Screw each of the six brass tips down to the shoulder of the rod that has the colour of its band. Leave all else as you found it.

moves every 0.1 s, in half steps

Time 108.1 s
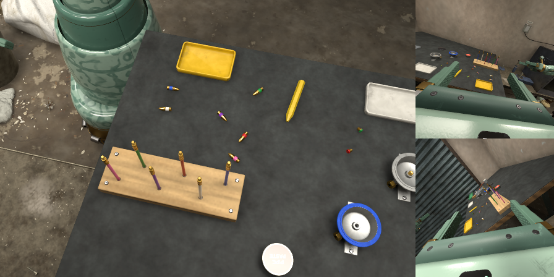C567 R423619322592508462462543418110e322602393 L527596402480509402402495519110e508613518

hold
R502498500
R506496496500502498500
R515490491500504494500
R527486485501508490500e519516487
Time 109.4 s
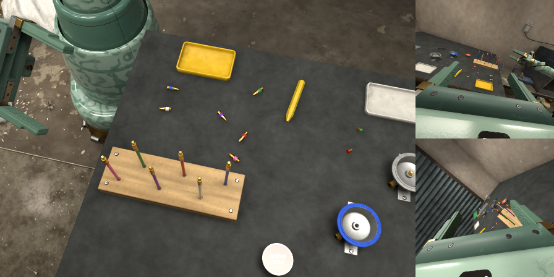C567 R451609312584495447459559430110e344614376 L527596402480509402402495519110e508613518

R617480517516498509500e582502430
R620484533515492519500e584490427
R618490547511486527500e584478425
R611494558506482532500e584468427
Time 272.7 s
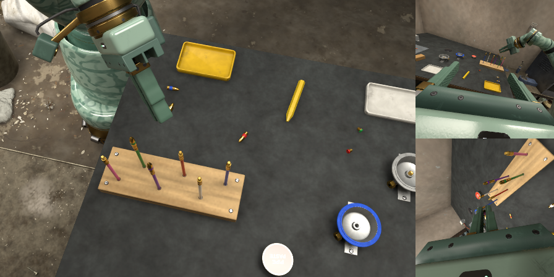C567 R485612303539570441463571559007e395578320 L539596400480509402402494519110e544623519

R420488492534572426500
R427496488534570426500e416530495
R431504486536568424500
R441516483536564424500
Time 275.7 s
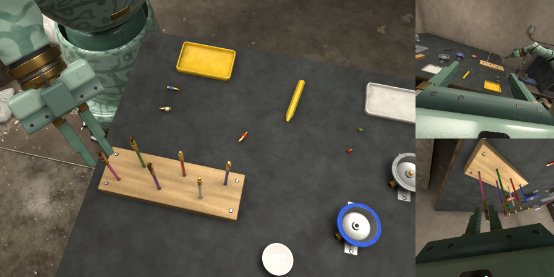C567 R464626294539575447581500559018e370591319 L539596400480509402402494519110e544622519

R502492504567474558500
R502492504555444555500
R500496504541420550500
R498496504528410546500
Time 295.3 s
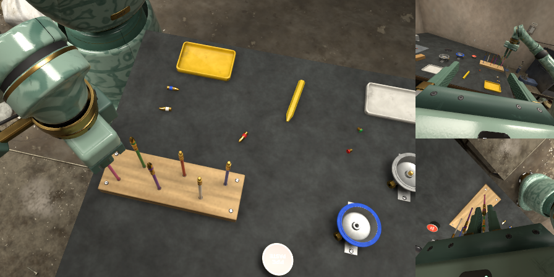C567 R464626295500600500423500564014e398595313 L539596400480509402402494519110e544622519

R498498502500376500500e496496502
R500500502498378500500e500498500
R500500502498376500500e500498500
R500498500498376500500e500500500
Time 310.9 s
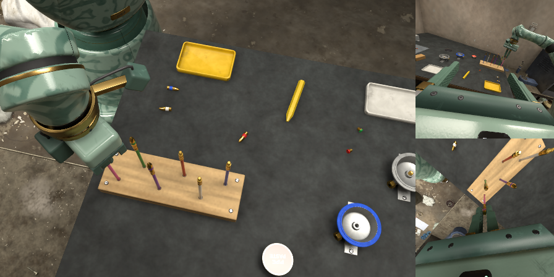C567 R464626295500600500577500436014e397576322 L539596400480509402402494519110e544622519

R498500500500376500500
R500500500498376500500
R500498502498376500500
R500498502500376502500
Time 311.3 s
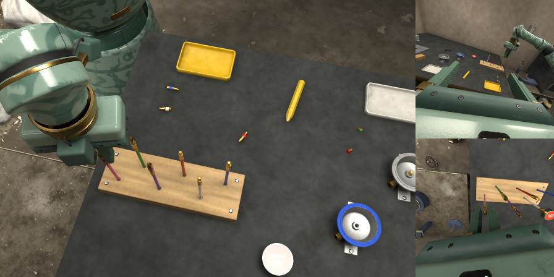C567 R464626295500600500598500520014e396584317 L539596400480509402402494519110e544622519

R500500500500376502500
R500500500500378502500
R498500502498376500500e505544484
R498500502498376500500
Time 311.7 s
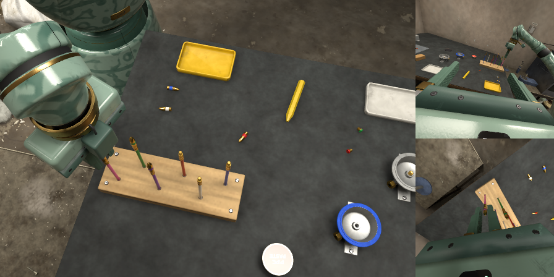C567 R464626295500600500545500589014e397592314 L539596400480509402402494519110e544622519

R498500500500376500500e504526492
R500500502500376502500e506512496
R500498502498376502500e500502500
R500498502498376500500e502496500
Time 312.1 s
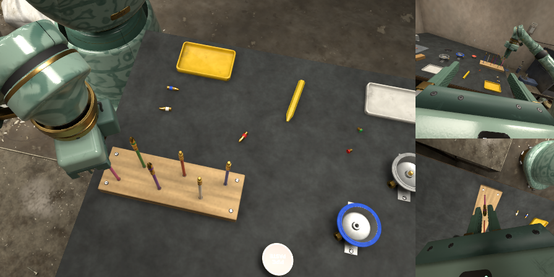C567 R464626295500600500458500591014e398596313 L539596400480509402402494519110e544622519

R500498500498376500500e502498500
R500500500498378502500e502500500
R498498500498376502500e502498500
R498498502500376500500e498500500
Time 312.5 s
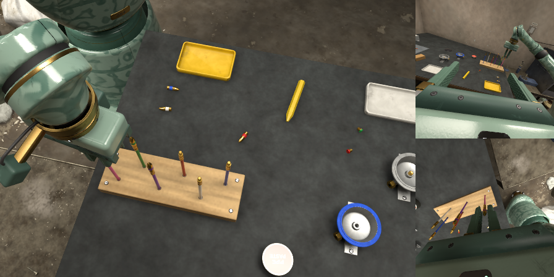C567 R464626295500600500403500524014e398595313 L539596400480509402402494519110e544622520

R500500502500376500500e498500500
R500500500500376500500e500500500
R498498502498376500500e498500500
R498498502498376500500e498500500
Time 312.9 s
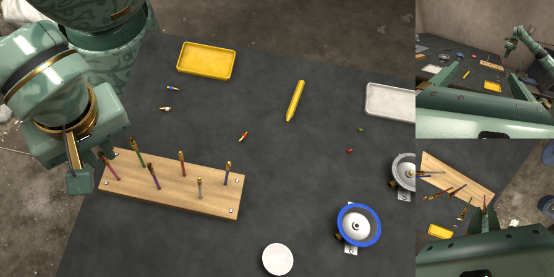C567 R464626295500600500421500439014e398595313 L539596400480509402402494519110e544622519

R498498502498378500500e498500500
R500500500500384500500e500500500
R500500500500426500500
R500498500500470500500
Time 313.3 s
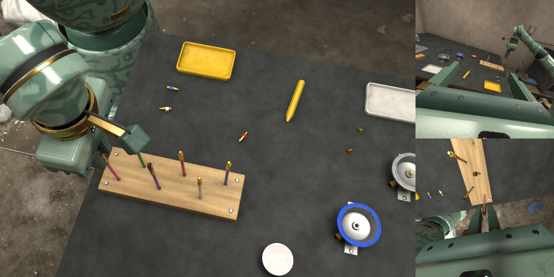C567 R464626295500600500484500401014e398596313 L539596400480509402402494519110e544622519

hold
hold
R498498502500550500495
R498498502500600500500
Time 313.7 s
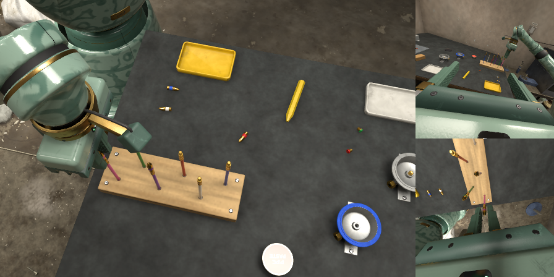C567 R464626295500600500475500403008e398595313 L539596400480509402402494519110e544622519

R498498502500624500497
R498498502500624500500e491460516
R498498500500624500500
R498498500500624500500
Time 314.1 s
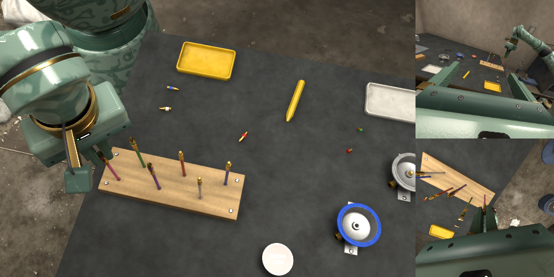C567 R464626295500600500408500460007e396587316 L539596400480509402402494519110e543622520

R498498500500622498500e495458520
R498498500500622498500
R496498500502624500500e499478512
R496498500502624500500e500494504
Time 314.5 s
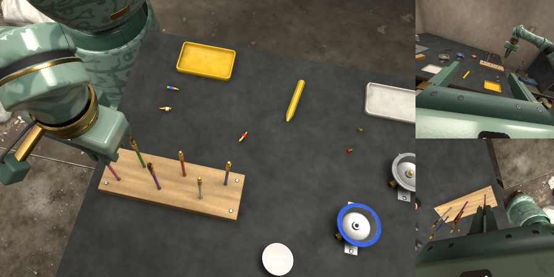C567 R464626295501600500411500546007e396580319 L539596400480509402402494519110e544622520

R496498500502624500500e502496502
R496498500500622500500e500500500
R496498500502624500500e500504498
R496498500502624500500e498502500
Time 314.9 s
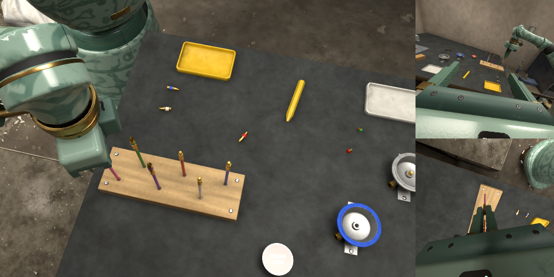C567 R464626295500600500470500595007e396580319 L539596400480509402402494519110e544622519

R496498502502624500500e500500500
R496498502500624500500e500500500
R494498502500622500500e498500500
R494498502502622500500e498500500
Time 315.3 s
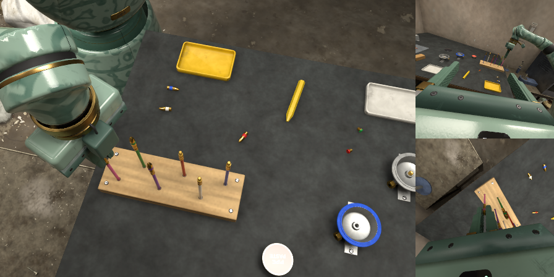C567 R464626295500600500564500577007e396580319 L539596400480509402402494519110e544622519

R496500502502624500500e498502500
R496500502502624500500e500502500
R496500504502624500500e500500500
R496500504500626500500e500492504
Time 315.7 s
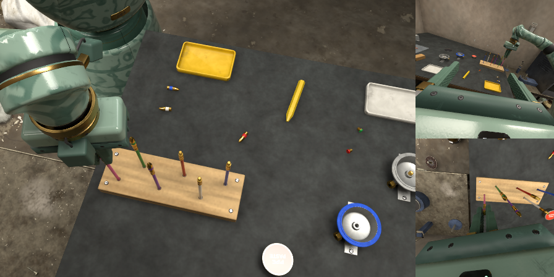C567 R464626295500600500600500497007e396580320 L539596400480509402402494519110e544622519

R496500504500622498500
R498500504502614498500e500486508
R498500502502574500500
hold
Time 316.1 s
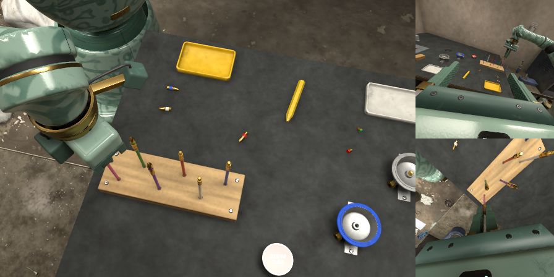C567 R464626295500600500573500432007e396577321 L539596400480509402402494519110e544622519

R498500502500504500500
hold
R498500502500490500507
R498500502500450500500
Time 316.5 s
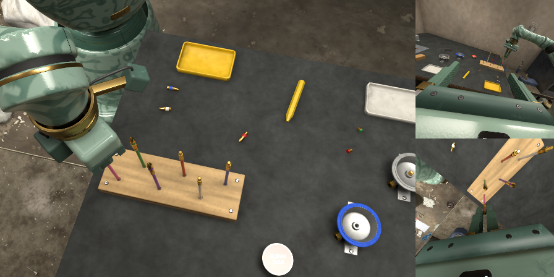C567 R464626295500600500571500429014e396577321 L539596400480509402402494519110e543622519

R498498502500404500500
R498498502500380502500
R500498502498376502500
R500500502498376500500
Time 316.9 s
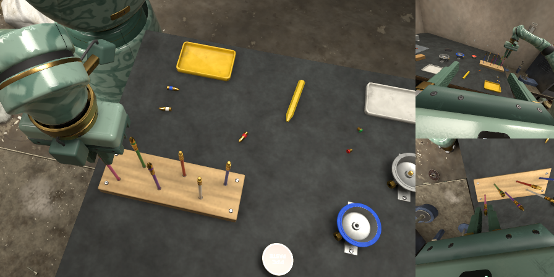C567 R464626295500600500599500488014e396583318 L539596400480509402402494519110e544622519

R500500500500378500500
R500500500500376502500
R500498500498376502500e511542485
R498500502498378502500
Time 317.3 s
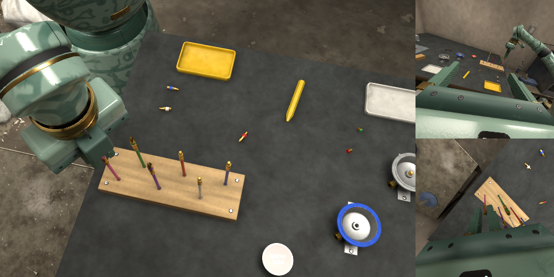C567 R464626295500600500564500577014e397591314 L539596400480509402402494519110e544622519

R498500502500376502500
R500498502500376500500e502516496
R500498502500378500500e500502500
R498500500498376502500e498496502
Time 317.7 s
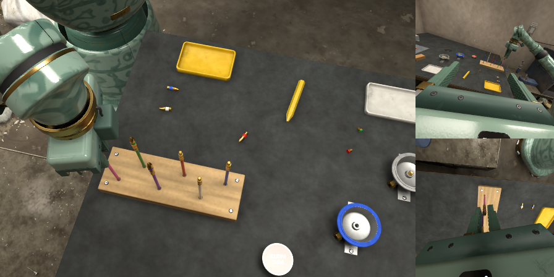C567 R464626295500600500479500598014e398596313 L539596400480509402402494519110e543622519

R500500500498378502500e498498502
R500498500498376500500e498502500
R500498502500378500500e498504500
R498500502500378500500e500498500
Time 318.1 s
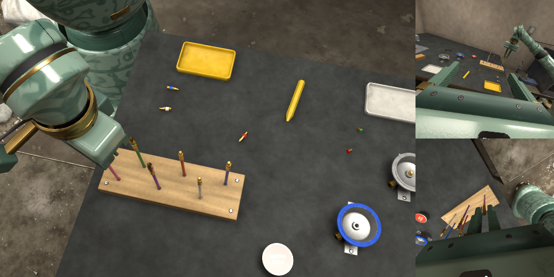C567 R464626295500600500417500555014e398596313 L539596400480509402402494519110e543622520

R500500500498376500500e498502500
R498498500498374500500e500498500
R498498500498376502500e502500500
R500498502498376500500e498502500
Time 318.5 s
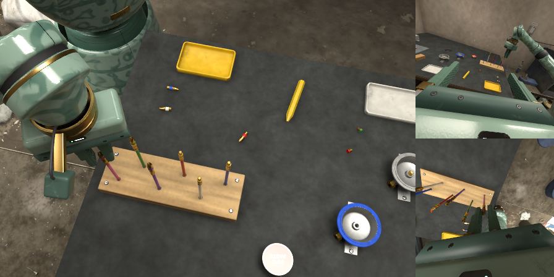C567 R464626295500600500409500459014e398596313 L539596400480509402402494519110e543622520

R500500502500374500500e500500500
R498498500500376500500e502496500
R500498500498386500500e498502500
R500500502498426500500
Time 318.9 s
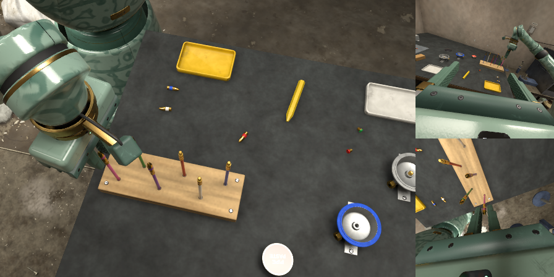C567 R464626295500600500473500404014e398596313 L539596400480509402402494519110e543622520

R498498502500470500500
hold
R500498500
hold
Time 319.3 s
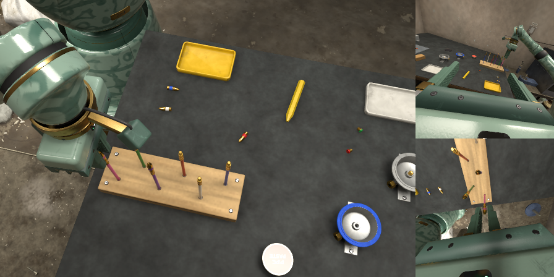C567 R464626295500600500486500401014e398596313 L539596400480509402402494519110e543622519

R500500500500508500495
R500500502500550500500
R500498500500596500497
R500498500500618500500
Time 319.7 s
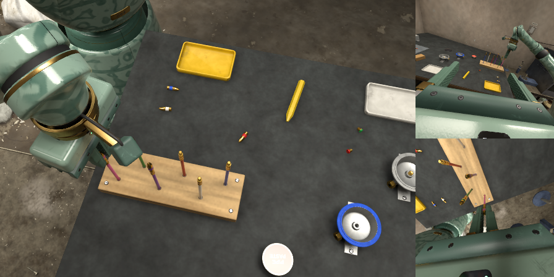C567 R464626295500600500453500412008e398593314 L539596400480509402402494519110e543622519

R500498500500624500500
R500498500500624498497
R498498500500624498500
R498498498500622500500
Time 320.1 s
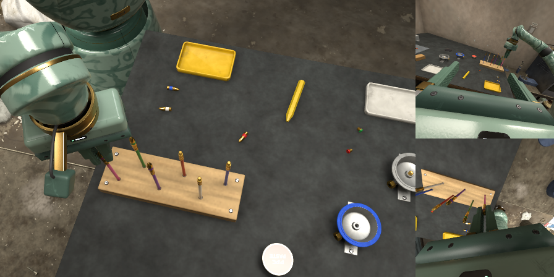C567 R464626295501600500402501482007e396586316 L539596400480509402402494519110e543622520

R498498498502622500500e501458520
R498498498500622500500
R498498498500624500500e502484508
R498498498500622500500e500500500
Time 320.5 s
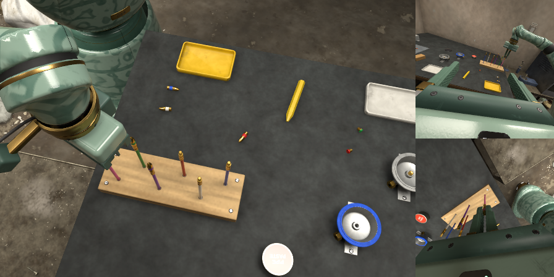C567 R464626295500600500424500564007e396580319 L539596400480509402402494519110e544622520

R498498500500624498500e498500500
R498498500500624500500e502496502
R496498500502626500500e500500500
R496498500500624498500e496500500
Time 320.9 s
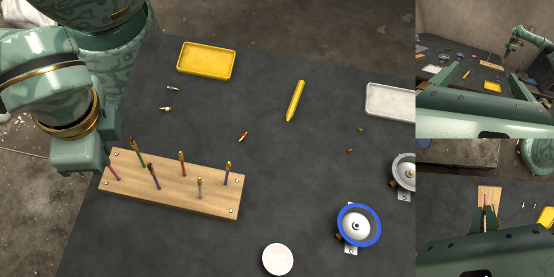C567 R464626295500600500504500600007e396580320 L539596400480509402402494519110e544622520

R496498500500622498500e498500500
R496498500502622500500e502500500
R496498502502624500500e502502498
R496498502500624500500e500502498
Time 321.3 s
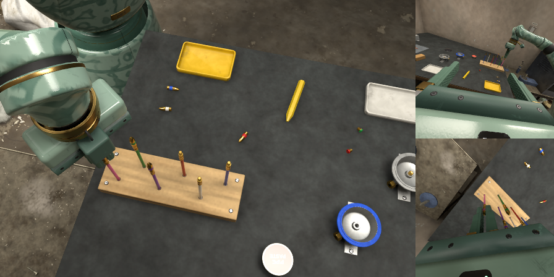C567 R464626295500600500580500560007e396580320 L539596400480509402402494519110e544622519

R498498502500622500500e498502500
R498498502500624500500e498502500
R498498502502622498500e498500500
R498498502502624498500
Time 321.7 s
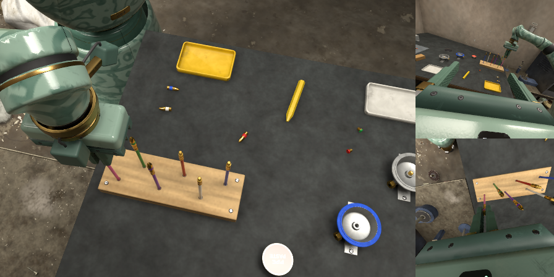C567 R464626295500600500597500476007e396580319 L539596400480509402402494519110e543622520

R498498502500616500500
R498498502500574500500
hold
R500498502500504500500
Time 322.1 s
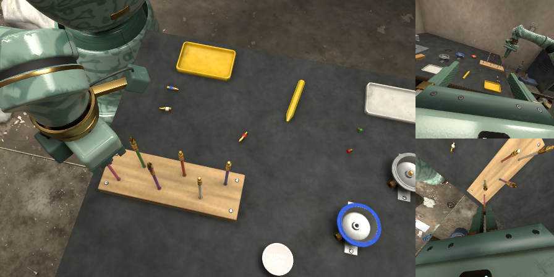C567 R464626295500600500569500428007e396576322 L539596400480509402402494519110e543622520

hold
hold
hold
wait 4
R500498504500450500507
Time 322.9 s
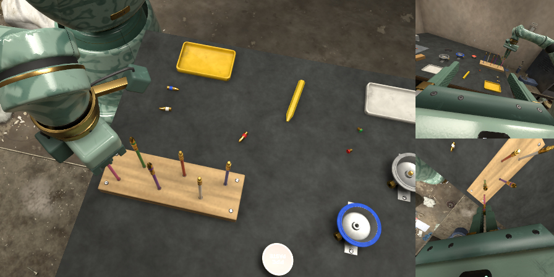C567 R464626295500600500569500428007e397576322 L539596400480509402402494519110e543622520

R500498504500400500500
R500498502500376500500
R498500500500376500500
R500500500498378500500
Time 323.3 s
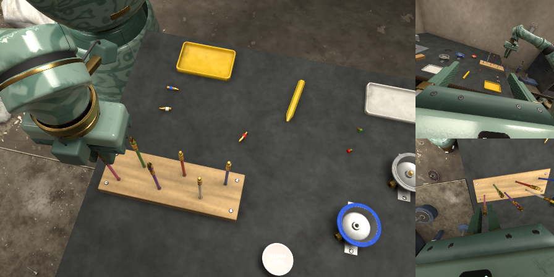C567 R464626295500600500599500487014e396583318 L539596400480509402402494519110e543622520

R500500500498376500500e501544480
R498498500500376502500
R498500500500378502500
R500500502498376502500
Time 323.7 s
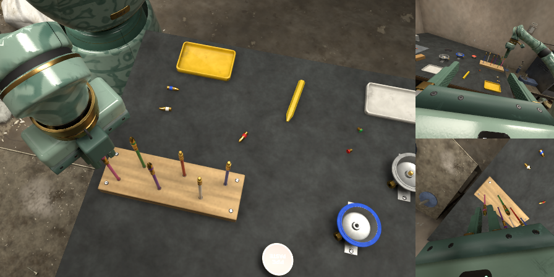C567 R464626295500600500564500577014e397591315 L539596400480509402402494519110e543621520

R500500502498376500500
R498498502500376500500
R498500500500378502500e506512496
R500500500498378502500e502500500
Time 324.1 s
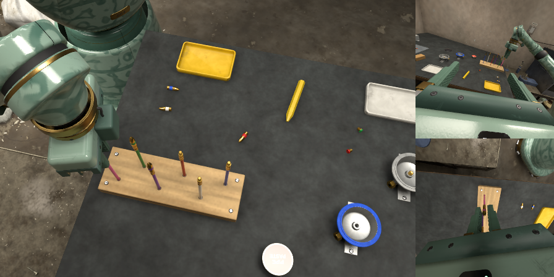C567 R464626295500600501490499600014e398596313 L539596400480509402402494519110e543622520

R500498502498376500500e502496500
R500496502498374500500e496496502
R498498502498374500500e498500500
R498500500498378500500e502502498
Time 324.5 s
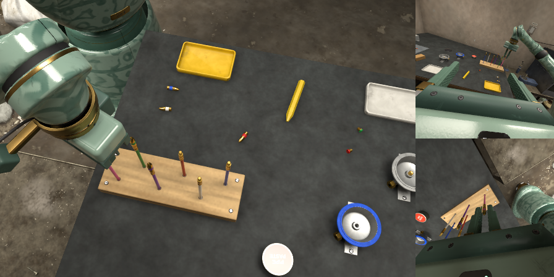C567 R464626295500600500411500545014e398596313 L539596400480509402402494519110e543622519

R500500500500378502500e498500502
R500498500498378500500e498494502
R500498502498374500500e500498500
R498500500500374500500e498502500
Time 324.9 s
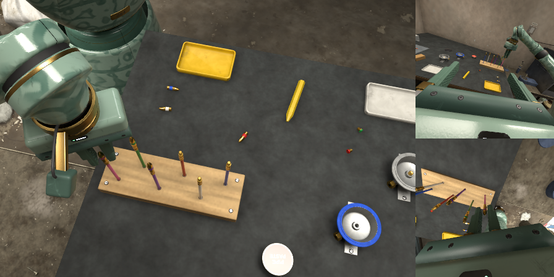C567 R464626295500600500409500459014e398595313 L539596400480509402402494519110e543622520

R500500500500376502500e502502500
R498498502498378500500e498500500
R500498502498384500500e498500500
R500498500500426500500
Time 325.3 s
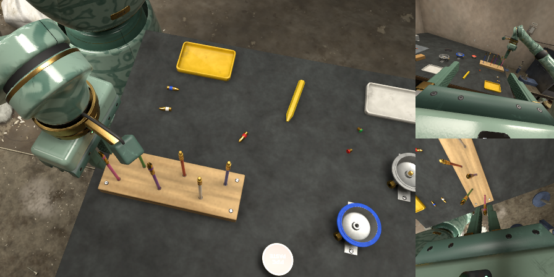C567 R464626295500600500473500404014e398596313 L539596400480509402402494519110e543622520

R500500500500472500500
hold
R498498502500500500500
hold
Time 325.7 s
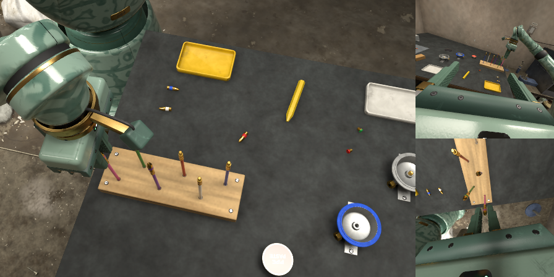C567 R464626295500600500486500401014e398596313 L539596400480509402402494519110e544622519

hold
R498498500500550500495
R498496500500600498500
R498496502500622498497
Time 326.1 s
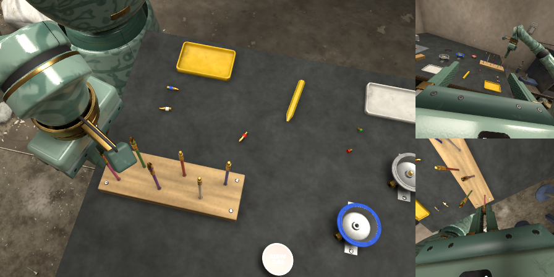C567 R464626295500600500444500417008e397593314 L539596400480509402402494519110e544622519

R498498500500624498500
R498498500502624500500
R498498500502626500500e497458518
R498498500500622500500
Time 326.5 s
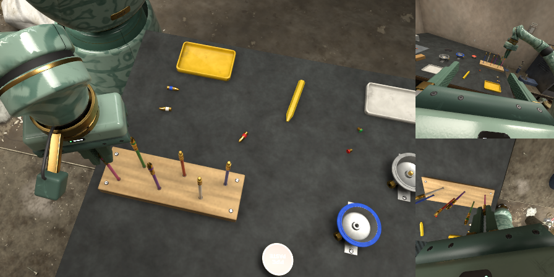C567 R464626295500600500400500492007e396586317 L539596400480509402402494519110e544622519

R498498500500622500500
R498498500502624500500
R498498500502624500500e500486508
R496498500500622500500e502498500
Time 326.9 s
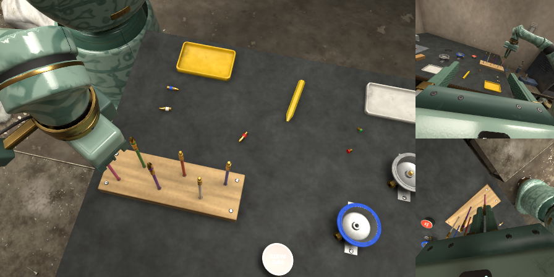C567 R464626295500600500432500573007e396580320 L539596400480509402402494519110e544622520

R496498500500624500500e500500500
R498498500500624500500e502500500
R498498500500624498500e498500500
R498498500500624498500e498500500
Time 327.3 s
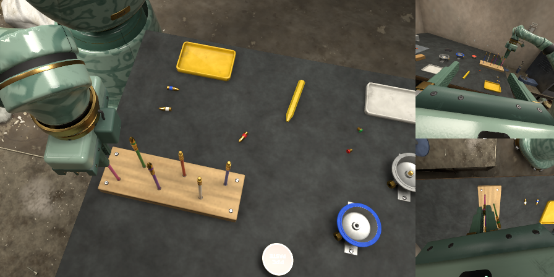C567 R464626295500600500502500600007e396580319 L539596400480509402402494519110e544622519

R496498500502626500500e500504498
R496498500502624500500e502500500
R496498502500622498500e498496502
R496498502500622498500e496496502
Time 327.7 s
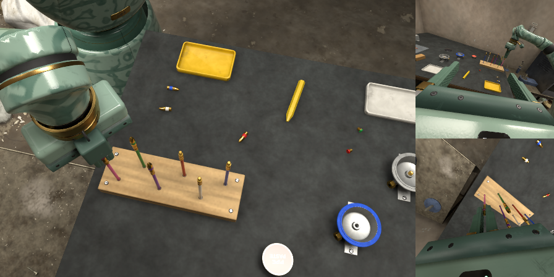C567 R464626295500600500586500551007e396580320 L539596400480509402402494519110e544622519

R498498502502624500500e500504498
R498498502502622500500e504502498
R498498502500622500500e500498502
R498498502500624498500
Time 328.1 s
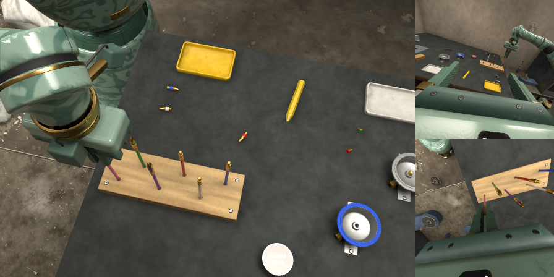C567 R464627295500600500597500476007e396580320 L539596400480509402402494519110e543622519

R498498502500616498500
R498498500500574500500
hold
hold
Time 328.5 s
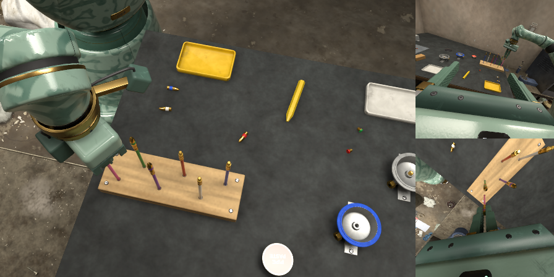C567 R464627295500600500569500428007e397576322 L539596400480509402402494519110e543622520

hold
R498498502500450500507
R498498502500400500500
R498498502500376500500
